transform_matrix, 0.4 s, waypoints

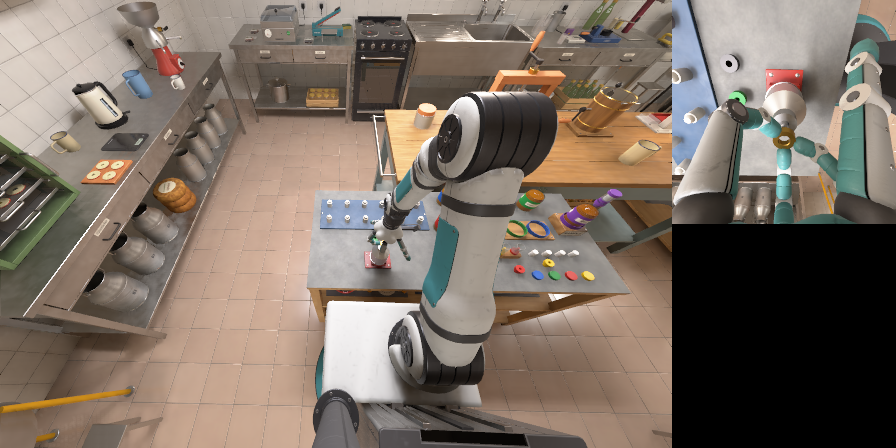R 445 15 143, 0 0 -100, -62 79 0, 22, tips 0 -19 132, 103 -33 138, 12 16 132, -11 15 132, -102 -33 138. Base. Camera 13 189 929, 55 2 -83, 3 -100 0
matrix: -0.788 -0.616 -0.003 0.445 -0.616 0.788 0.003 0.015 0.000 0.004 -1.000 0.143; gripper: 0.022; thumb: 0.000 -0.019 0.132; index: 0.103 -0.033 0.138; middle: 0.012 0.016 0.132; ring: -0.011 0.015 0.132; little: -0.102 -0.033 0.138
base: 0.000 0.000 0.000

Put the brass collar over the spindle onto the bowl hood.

matrix: -0.788 -0.616 -0.002 0.445 -0.616 0.788 0.003 0.015 0.000 0.003 -1.000 0.123; gripper: 0.007; thumb: 0.000 -0.016 0.130; middle: 0.010 0.015 0.131; ring: -0.009 0.013 0.131
